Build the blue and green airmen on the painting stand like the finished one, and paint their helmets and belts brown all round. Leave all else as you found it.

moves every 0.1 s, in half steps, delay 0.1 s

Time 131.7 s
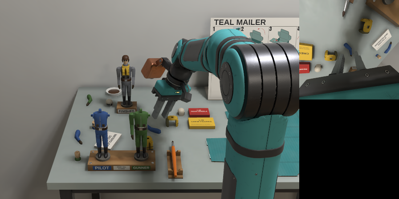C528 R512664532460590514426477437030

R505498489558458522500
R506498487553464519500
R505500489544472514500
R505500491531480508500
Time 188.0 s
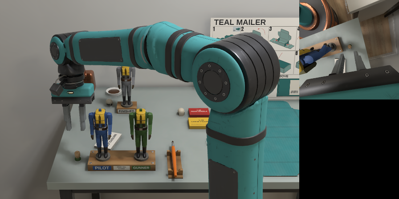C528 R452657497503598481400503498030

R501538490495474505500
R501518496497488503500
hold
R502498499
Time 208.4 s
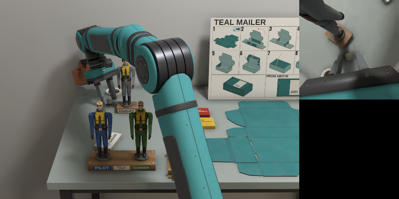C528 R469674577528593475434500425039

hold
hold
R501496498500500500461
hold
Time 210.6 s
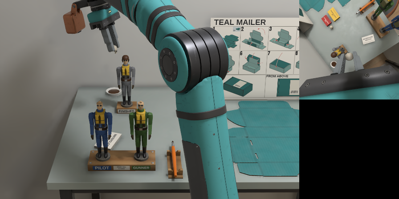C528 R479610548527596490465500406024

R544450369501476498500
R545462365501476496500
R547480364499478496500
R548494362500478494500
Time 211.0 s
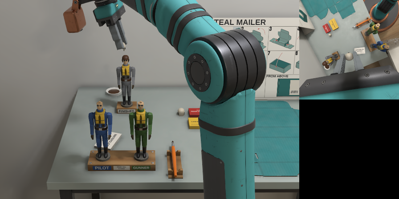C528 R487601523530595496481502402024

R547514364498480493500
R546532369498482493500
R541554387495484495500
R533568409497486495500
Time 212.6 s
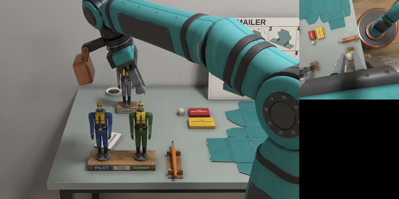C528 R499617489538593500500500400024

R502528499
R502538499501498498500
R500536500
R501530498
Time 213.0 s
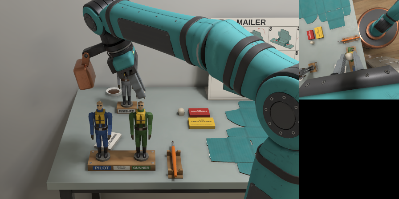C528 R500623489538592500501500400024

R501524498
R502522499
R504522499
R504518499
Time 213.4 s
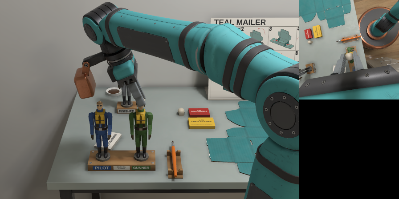C528 R499627489539592500501500400024

hold
hold
R502506499
R501496498
R501494498
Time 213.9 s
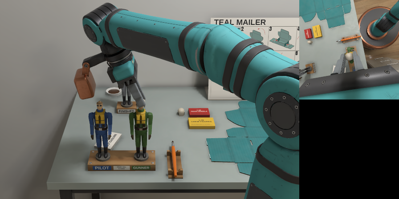C528 R499627489539592500501500400024

hold
hold
R501494498500500500513
hold
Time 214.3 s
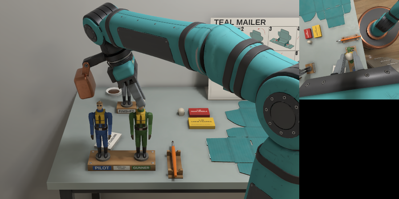C528 R499627489538592500501500400030

hold
hold
R500494500
R495472503
R495454511501500502500
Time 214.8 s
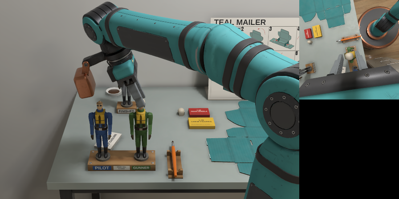C528 R499626489538592500501500400037

R513462545500500508500
R538490583500498515503
R554524608500498516500
R558544613499498518500
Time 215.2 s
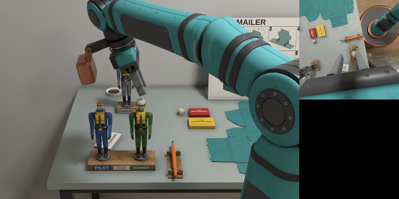C528 R502621499532595500502500400040

R557556611499496520500
R557562611501496521500
R556566608501496521500
R554568608501496521500
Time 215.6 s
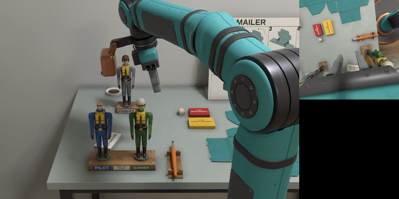C528 R513632520520598499503499400040

R554570608501496519500
R554572606502496517500
R553576603502496515500
R552578599502496515500
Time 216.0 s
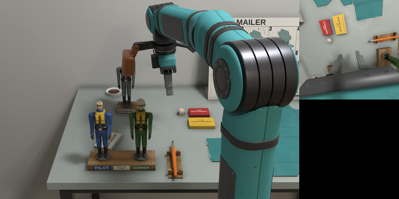C528 R522645540507600499506499400040

R548574592501498511500
R543568580502498507500
R530556558
R520542534501498502500
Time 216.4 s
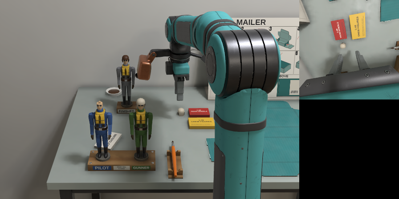C528 R531659558501600500508500400040

R508520515
hold
hold
hold
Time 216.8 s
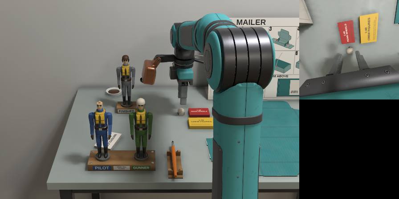C528 R533664561500600500508500400040

R501498498
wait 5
R495516495
R494534492
R494546492
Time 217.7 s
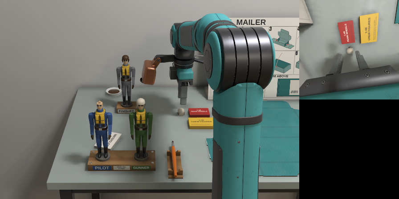C528 R532666561500600500508500400040

R497544495
R499534498
R501524498
R501512498
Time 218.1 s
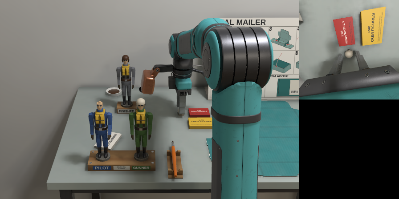C528 R532673560500600500508500400040

hold
hold
R499498498500502500460
hold
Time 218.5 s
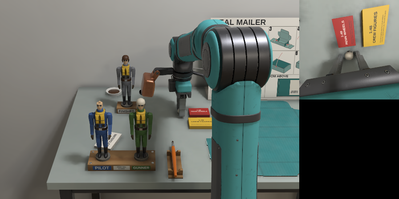C528 R532675560500600500508500400040

hold
R501496498
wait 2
R491468487500500500506
R479440471
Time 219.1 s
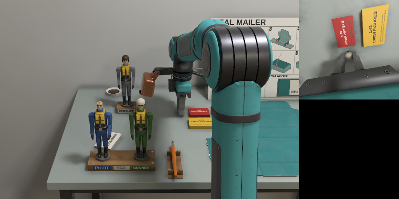C528 R532675560500600500507500400024

R455416444
R436412423
R423414409
R420418406500508500500
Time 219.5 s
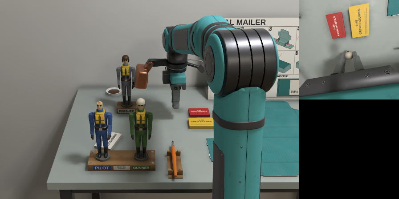C528 R523660550500600500507500400024

R428430414500534500500
R437440425499564502500
R446450438499584502500
R453456446499588502500
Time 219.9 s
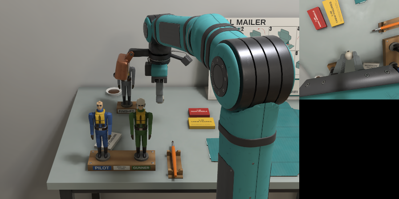C528 R510648535500600500481500402024

R458460449500588500500
R461464452500588500500
R461464452500588500500
R463466455499588502500
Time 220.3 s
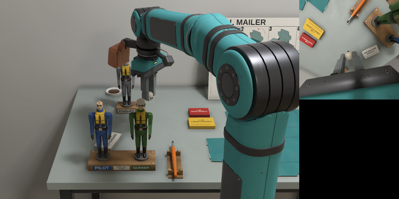C528 R502641525500600500430500428024

R464466457500588500500
R466468458500588500500
R466470458500588500500
R466470458500590500500
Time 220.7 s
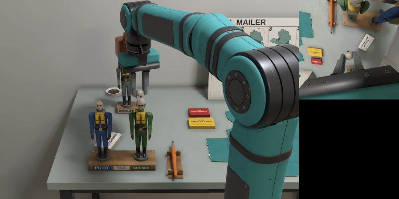C528 R495635518500600500403500478024

R466468458500590500500
R464468457500588500500
R464470457500588500500
R465470455500588500500
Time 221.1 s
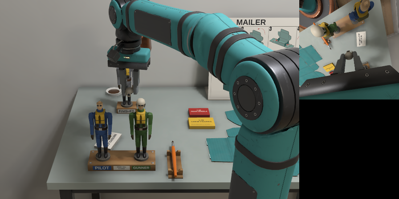C528 R488629510500600500406500535024

R463468453499588502500
R461466452499588502500
R458466449500590500500
R458468447498588499500
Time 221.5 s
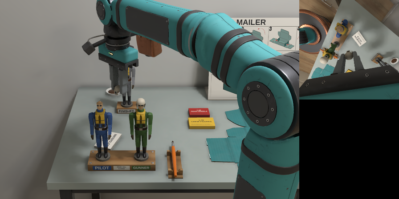C528 R481624501500600501441499580024

R457470445498582499500
R458474447498572501500
R464482457499554502500
R475492470499536502500
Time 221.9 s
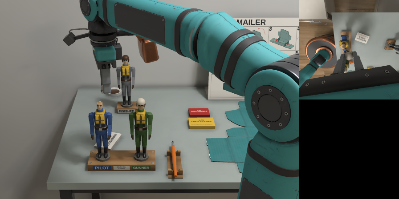C528 R473619492500600500488500599024

R488498484500518500500
hold
R501498498500502500500
hold
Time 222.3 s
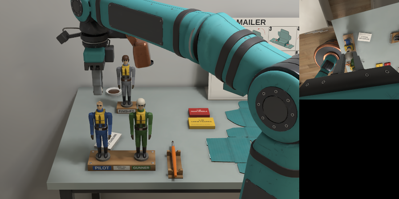C528 R471619489500600500500500600024

hold
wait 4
R505512497500500500490
R507528498
R505538497
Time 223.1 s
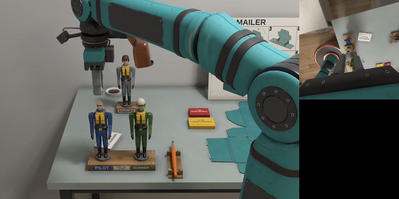C528 R471620489500600500500500600024

R502536499
R501530498
R502524499
R502522499
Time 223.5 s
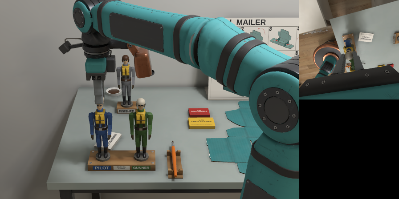C528 R471627489500600500500500600024

R502522499
R502520499
hold
R502518499498502499500
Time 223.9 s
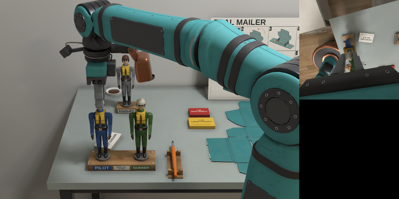C528 R471628489499600501500499600024

hold
hold
R502506499
R502496499
R502494499
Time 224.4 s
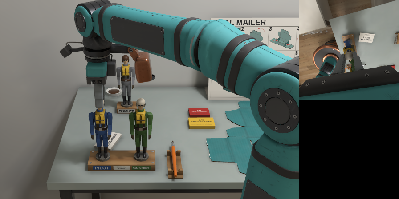C528 R471628489499600500501500600024

hold
hold
R502492499500500500513
hold
hold
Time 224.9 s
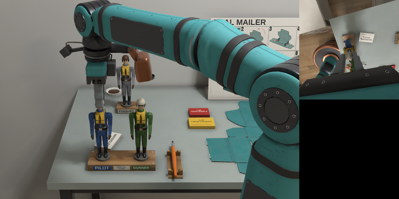C528 R471628489500600500501500600037

R501498498
R501496498
R503476497
R510454494502496501500
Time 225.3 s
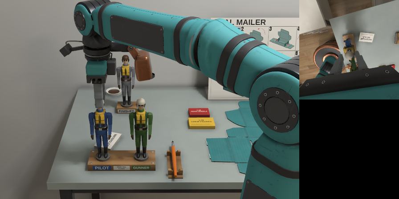C528 R471626489500600500501500600037

R541446478504480501500
R579456461506462500488
R609474449508446500500
R620494448513438499500
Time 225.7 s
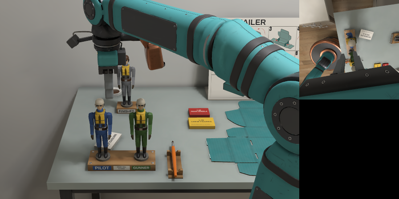C528 R484618483499600503480497598025

R618514453515430498500
R617530459520426495500
R611550472521424491500
R603566480523424490500
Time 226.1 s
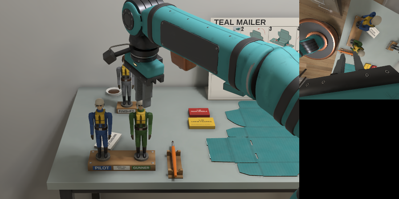C528 R505623476497599513438488577025

R588584495524424488500
R575598506526426486500
R556612522527430485500
R541618532526434482500
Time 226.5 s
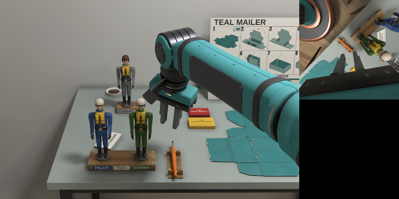C528 R520641476495596527408485537025

R524614540523444483500
R512600539520454487500
R504576532515468490500
R500552523510480492500
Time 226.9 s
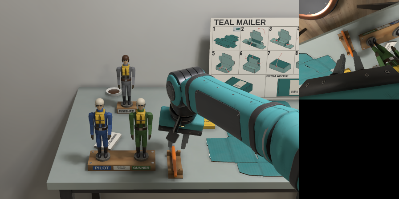C528 R523660483494593537400491505025

R499526512
hold
R500500500
R500500500
hold
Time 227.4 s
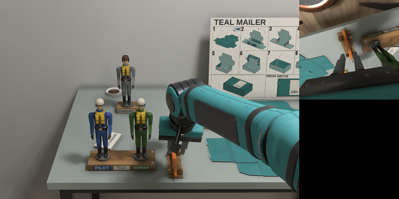C528 R523663485494592539400493501025

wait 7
R502500501
hold
hold
R500498500
hold
R499500502
R498514508
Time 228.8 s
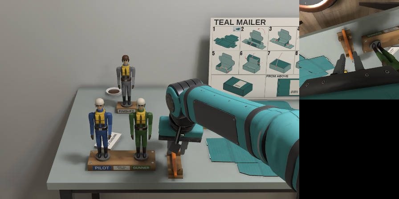C528 R523664485494592539400493501025

R496530515
R497542520
R497542520
R498534516
